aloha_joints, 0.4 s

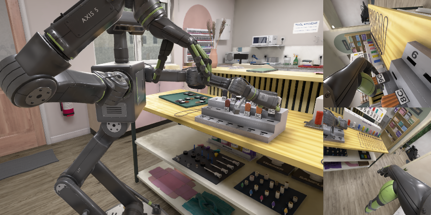R joints 53 109 -6 114 111 -92 20, 290 -424 351, 0 0 -100, 100 0 0, 96, tips 15 -12 123, 21 106 124, 4 106 125, -13 107 122, -28 104 102. L joints 87 6 -91 63 24 -66 13, 715 44 132, 54 64 -55, -76 65 -1, 16, tips 15 -25 124, 15 -66 125, 7 -45 63, -10 -43 56, -22 -42 51. Torso joints 389. Base. Camera 297 -912 421, -10 95 -28, 99 10 -2
[1.511, 0.102, -1.591, 1.097, 0.427, -1.150, 0.230, 0.17, 0.015, -0.025, 0.124, 0.015, -0.066, 0.125, 0.007, -0.045, 0.063, -0.010, -0.043, 0.056, -0.022, -0.042, 0.051, 0.931, 1.901, -0.108, 1.981, 1.937, -1.614, 0.353, 1.00, 0.015, -0.012, 0.123, 0.021, 0.106, 0.124, 0.004, 0.106, 0.125, -0.013, 0.107, 0.122, -0.028, 0.104, 0.102, 0.389, 0.000, 0.000, 0.000]

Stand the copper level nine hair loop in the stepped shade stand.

[1.496, 0.101, -1.619, 1.079, 0.432, -1.116, 0.229, 0.01, 0.015, -0.029, 0.123, 0.016, -0.062, 0.124, 0.007, -0.044, 0.066, -0.010, -0.042, 0.059, -0.021, -0.041, 0.053, 0.950, 1.898, -0.130, 1.988, 1.933, -1.611, 0.354, 1.00, 0.015, -0.012, 0.123, 0.021, 0.106, 0.124, 0.004, 0.106, 0.125, -0.013, 0.107, 0.122, -0.028, 0.104, 0.102, 0.391, 0.000, 0.000, 0.000]
